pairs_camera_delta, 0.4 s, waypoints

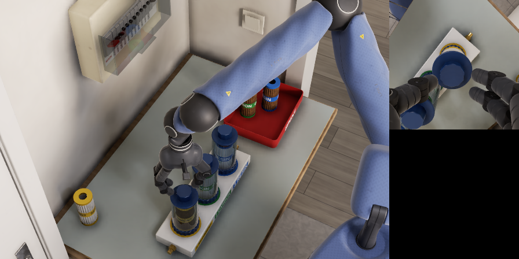R -34 149 1639, 1 63 78, -99 10 -7, 48, tips 0 -36 176, 15 35 178, -15 34 178. Camera 2472, -1 -63 -77

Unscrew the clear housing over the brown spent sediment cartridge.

position x=+7 y=+19 z=+23 rotation rx=+0.0 ry=-0.1 rz=-0.2 grip=+1 thumb thumb_x=+0 thumb_y=-1 thumb_z=+0 index index_x=+0 index_y=+0 index_z=+0 middle middle_x=+0 middle_y=+0 middle_z=+0
